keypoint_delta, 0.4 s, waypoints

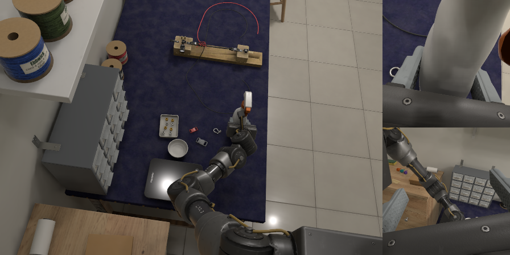R 528 647 366, -99 7 -11, -13 -34 93, 110. L 275 1188 656, 9 62 78, 99 0 -11, 56. Camera 1295, 6 88 46, 100 -6 0

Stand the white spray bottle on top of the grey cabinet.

R500500498500499500500499499 L462417494466498513485499492
